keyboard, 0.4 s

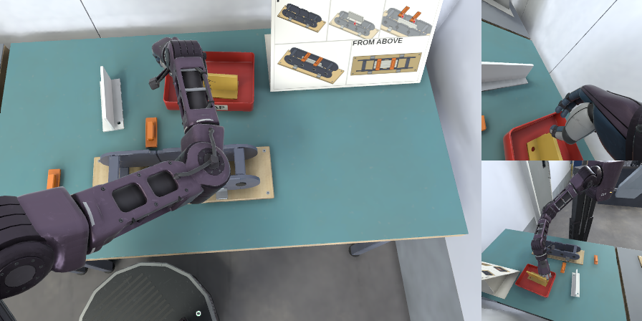R -185 868 556, -2 100 6, -56 -6 83, 21, tips 12 23 104, 20 56 105, 5 57 105, -8 34 55, -18 33 49. Base. Camera 1006, -1 94 34, 100 1 0

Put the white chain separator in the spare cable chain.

> a45 r1 s8 q16 little 0 0 1
